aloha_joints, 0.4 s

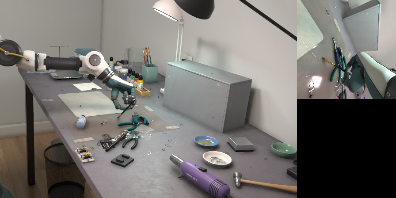R joints 42 17 47 -12 -45 -13, 640 -495 807, 1 -56 -83, 100 2 0, 0, tips 17 36 106, 19 53 108, 6 43 71, -9 40 62, -22 39 57. Torso joints 328. Base. Camera 87 -1683 1313, 45 83 -33, 89 -45 8
[0.740, 0.295, 0.825, -0.218, -0.791, -0.232, 0.00, 0.017, 0.036, 0.106, 0.019, 0.053, 0.108, 0.006, 0.043, 0.071, -0.009, 0.040, 0.062, -0.022, 0.039, 0.057, 0.328, 0.000, 0.000, 0.000]

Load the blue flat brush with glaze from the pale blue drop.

[0.742, 0.302, 0.841, -0.206, -0.807, -0.243, 0.00, 0.017, 0.037, 0.106, 0.019, 0.052, 0.107, 0.006, 0.043, 0.070, -0.010, 0.041, 0.062, -0.021, 0.040, 0.057, 0.328, 0.000, 0.000, 0.000]
